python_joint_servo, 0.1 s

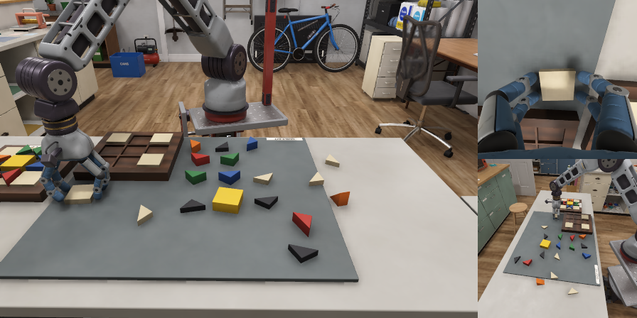R joints 44 41 87 0 52 56, 757 -437 27, 0 0 -100, -17 -99 0, 63, tips 18 -40 146, 18 39 147, -18 39 146, -18 -40 147. Torso joints 345. Camera 1404 -242 443, -83 22 -50, 26 97 0
arm.servo_j([0.766, 0.714, 1.521, -0.003, 0.903, 0.979])
arm.gripper.move(0.063)
arm.move_thumb(0.018, -0.040, 0.146)
arm.move_index(0.018, 0.039, 0.147)
arm.move_middle(-0.018, 0.039, 0.146)
arm.move_ring(-0.018, -0.040, 0.147)
torso.move(0.345)

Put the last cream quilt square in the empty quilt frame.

arm.gripper.move(0.049)
arm.move_thumb(0.018, -0.032, 0.146)
arm.move_index(0.018, 0.030, 0.147)
arm.move_middle(-0.018, 0.030, 0.146)
arm.move_ring(-0.018, -0.031, 0.147)
